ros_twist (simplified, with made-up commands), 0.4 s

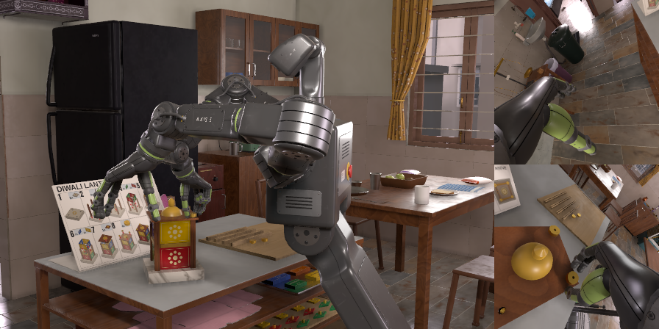R 418 -160 211, 1 0 -100, -24 -97 0, 34, tips 15 22 124, 24 72 126, 6 71 125, -10 40 66, -21 39 59. L 314 399 325, 1 0 -100, -100 0 -1, 96, tips 15 12 123, 21 -106 124, 4 -106 125, -13 -107 122, -28 -104 102. Base. Camera -273 1419 574, 31 -94 -12, -95 -31 1

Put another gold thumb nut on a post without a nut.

right_twist: {linear: {x: -0.011, y: -0.070, z: 0.073}, angular: {x: 0.00, y: 0.00, z: 0.00}}
right_gripper: {position: 0.036}
right_thumb: {thumb_x: 0.000, thumb_y: -0.002, thumb_z: 0.000}
right_index: {index_x: 0.000, index_y: 0.003, index_z: 0.000}
right_middle: {middle_x: 0.000, middle_y: 0.002, middle_z: 0.003}
right_ring: {ring_x: 0.000, ring_y: 0.000, ring_z: 0.000}
right_little: {little_x: 0.000, little_y: 0.000, little_z: 0.000}
left_twist: {linear: {x: 0.000, y: 0.001, z: 0.000}, angular: {x: 0.00, y: 0.00, z: 0.00}}
left_gripper: {position: 0.096}
left_thumb: {thumb_x: 0.000, thumb_y: 0.000, thumb_z: 0.000}
left_index: {index_x: 0.000, index_y: 0.000, index_z: 0.000}
left_middle: {middle_x: 0.000, middle_y: 0.000, middle_z: 0.000}
left_ring: {ring_x: 0.000, ring_y: 0.000, ring_z: 0.000}
left_little: {little_x: 0.000, little_y: 0.000, little_z: 0.000}
cmd_vel: {linear: {x: 0.000, y: 0.000}, angular: {z: 0.000}}
